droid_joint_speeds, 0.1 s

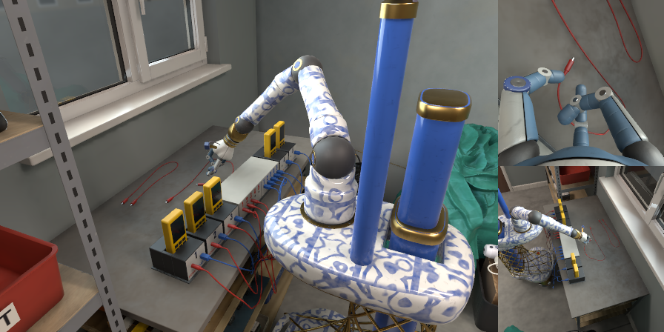R joints 62 57 39 98 4 11 11, 613 -217 832, 59 19 -78, 47 -87 14, 27, tips 0 -36 140, -18 -11 95, -6 3 145. Torso joints 528. Base. Camera -129 816 1501, 42 -78 -47, -89 -46 -4

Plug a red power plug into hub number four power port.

[0.00, 0.00, 0.00, 0.00, 0.00, 0.00, 0.00, 0.82, 0.000, 0.000, 0.000, 0.000, 0.000, 0.000, 0.000, 0.000, 0.000, 0.000, 0.000, 0.000, 0.00]
